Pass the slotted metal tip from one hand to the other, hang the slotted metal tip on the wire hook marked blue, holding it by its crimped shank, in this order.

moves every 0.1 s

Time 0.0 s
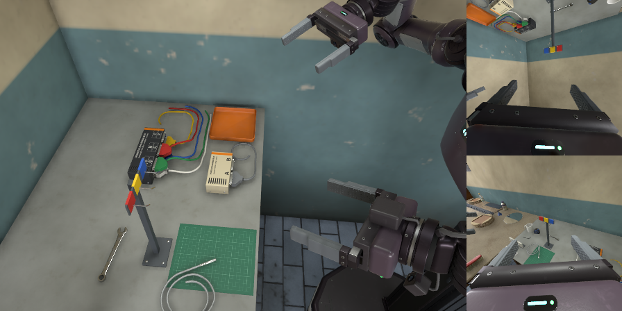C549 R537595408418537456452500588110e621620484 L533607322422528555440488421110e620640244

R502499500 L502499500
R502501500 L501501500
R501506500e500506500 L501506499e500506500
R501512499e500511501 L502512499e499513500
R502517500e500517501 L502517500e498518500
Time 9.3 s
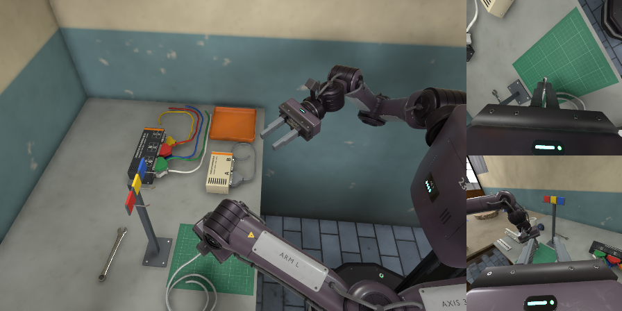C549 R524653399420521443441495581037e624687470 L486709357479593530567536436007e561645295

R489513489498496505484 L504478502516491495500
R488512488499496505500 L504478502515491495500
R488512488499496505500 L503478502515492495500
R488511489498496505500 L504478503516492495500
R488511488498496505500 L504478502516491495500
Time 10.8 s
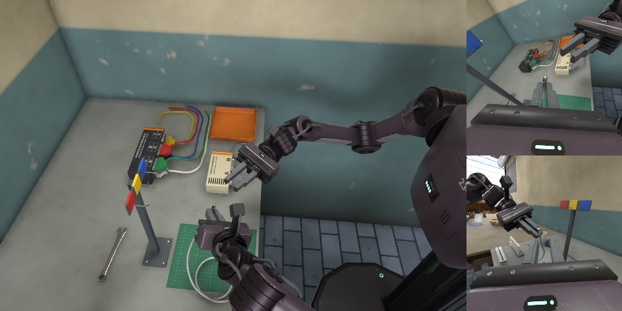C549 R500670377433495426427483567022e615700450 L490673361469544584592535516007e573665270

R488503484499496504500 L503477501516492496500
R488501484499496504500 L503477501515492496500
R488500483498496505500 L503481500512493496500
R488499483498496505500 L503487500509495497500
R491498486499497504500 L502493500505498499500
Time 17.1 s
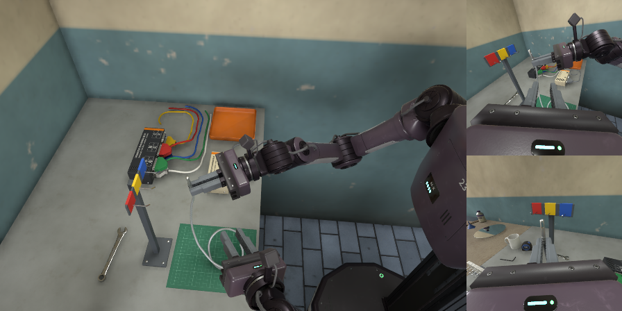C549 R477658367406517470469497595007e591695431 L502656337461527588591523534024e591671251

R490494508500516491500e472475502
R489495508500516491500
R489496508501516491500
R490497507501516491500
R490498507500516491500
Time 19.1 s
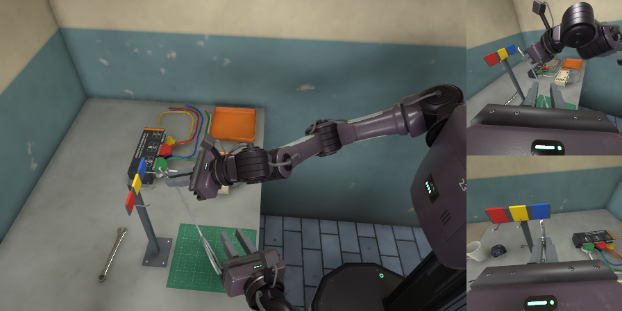C549 R464658373411542515515497599007e570674424 L502656337461526588591523534024e591671251

R498501501
R498501502
R498502502500500501500
R496503502500500503500
R495503502500500506500
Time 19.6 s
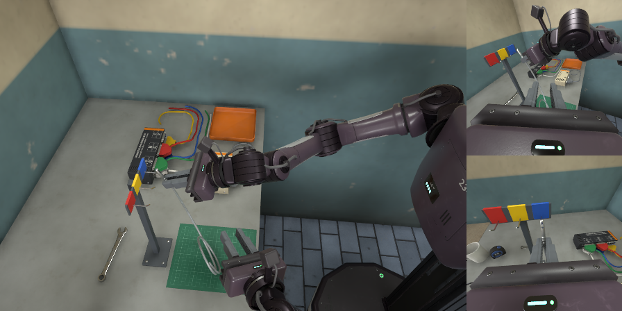C549 R462660374410541515515497599007e570673424 L502656337461526588591523534024e591671251

R494502502501500508500
R493501502501500509500
R491501502501500509500
R491501502501500509500
R493501502501500509500
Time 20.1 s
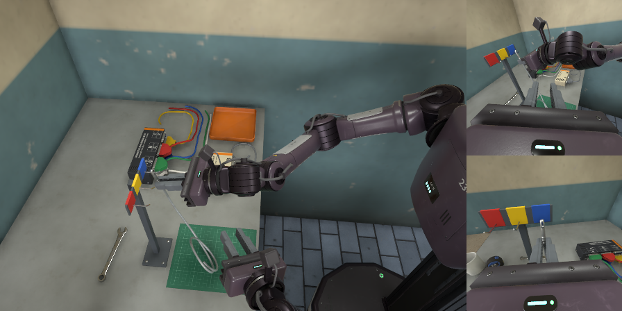C549 R457661374405525515516498599007e569671428 L502656337461526588591523534024e591671251

R496501502501500509500
R499500502
hold
hold
hold
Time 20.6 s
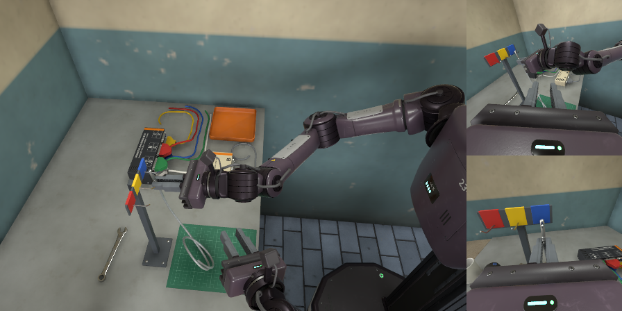C549 R455662374403518516516498599007e569670429 L502656337461526588591523534024e591671251

hold
hold
hold
hold
R501499502
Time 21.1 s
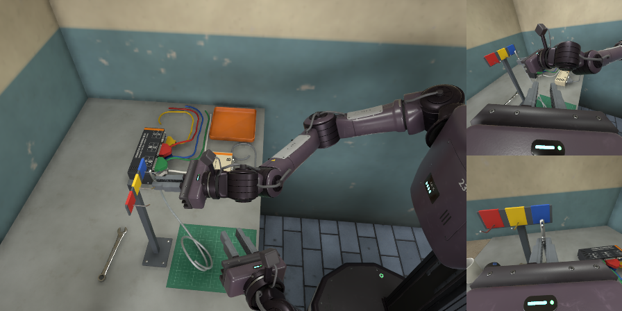C549 R455662374403518516516498599007e569670429 L502656337461527588591523534024e591671251

hold
hold
hold
R502499502499500501529
hold
R502499502500500500500
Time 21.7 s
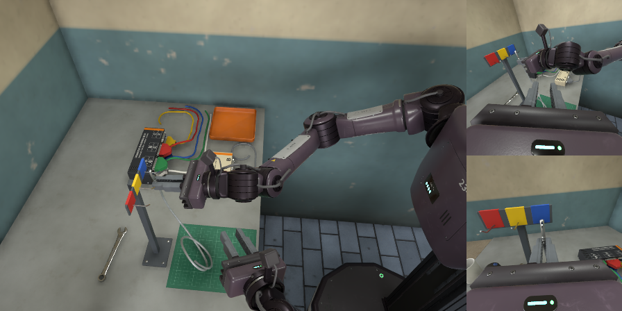C549 R455662374403517515515499599007e569670430 L502656337461526588591523534024e591671251

hold
hold
hold
hold
hold
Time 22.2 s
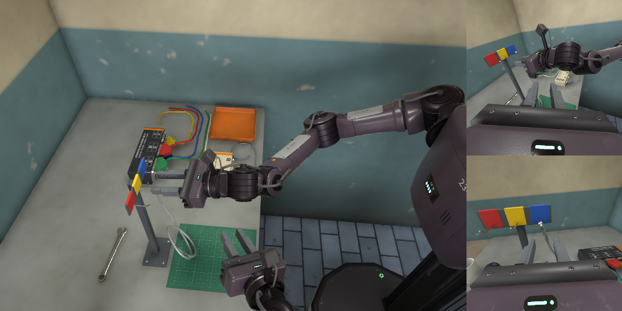C549 R455662375403517515515499599036e569670430 L502656337461526588591523534024e591671251

R506498500500500498500
R514497499499500495500
R524496497498500491500
R533494496498500488500
R538494495498500486500
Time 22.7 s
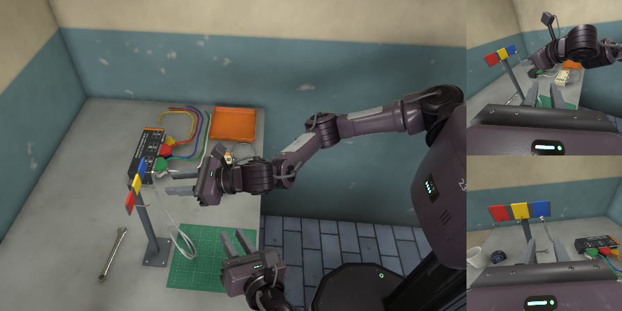C549 R467660373406532514515499599036e571672431 L502656337461526588591523534024e591671251

R539494495497501485500
R535494495497501487500
R527495497498500490500
R517497498499500493500
R507499500
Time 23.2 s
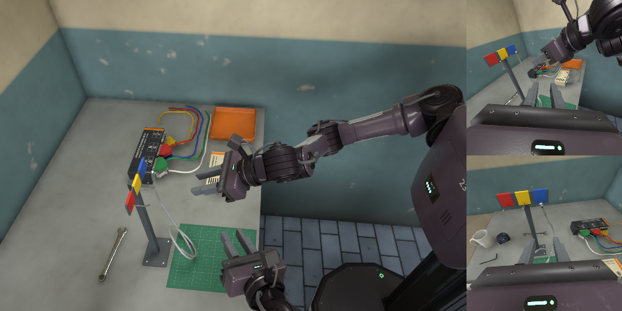C549 R481658370414550513515499599036e572676427 L502656337461526588591523534024e591671251

hold
hold
hold
hold
hold
